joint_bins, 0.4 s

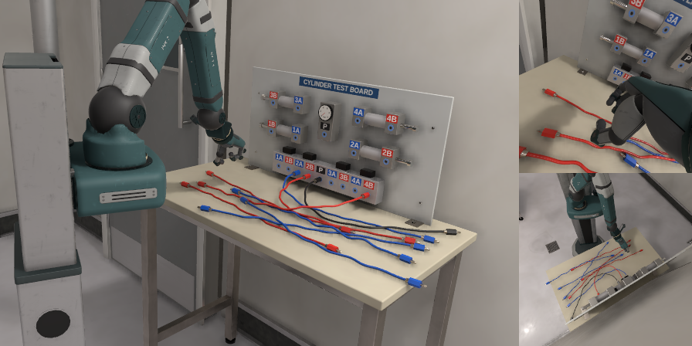R joints -37 33 129 -28 29, 452 336 945, -2 36 -93, 97 25 8, 21, tips 17 22 106, 17 71 107, 6 43 75. Torso joints 705. Base. Camera -114 -1030 1396, 42 85 -31, 90 -43 5

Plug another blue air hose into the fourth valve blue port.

114 147 132 94 186 56 128 128 128 128 128 128 128 128 128 128 128 128 128
